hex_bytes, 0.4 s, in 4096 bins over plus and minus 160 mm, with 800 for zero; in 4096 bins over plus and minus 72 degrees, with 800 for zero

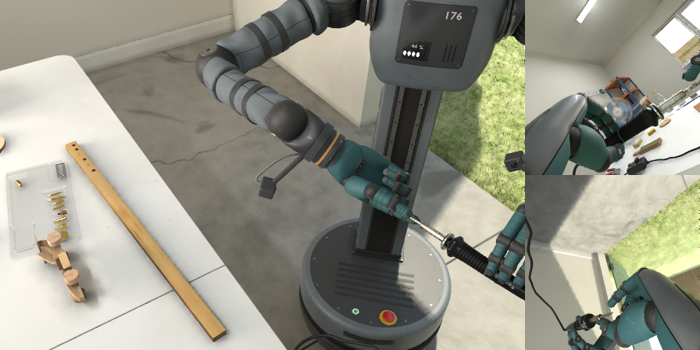R 208 563 541, 66 -3 -75, 50 77 40, 10, tips 15 29 124, 15 65 126, 7 44 74, -10 40 66, -21 39 60. L 303 553 431, -58 57 -58, 46 82 35, 15, tips 15 -30 124, 21 -61 125, 4 -61 125, -13 -60 121, -28 -57 109. Camera 771, 0 67 74, 100 0 0

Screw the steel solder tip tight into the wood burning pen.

80480281B800800800F2880182F7FE8027B57F4800800800800800800800800800800800800800800800FDE800800800800800800800800800800800800800800800
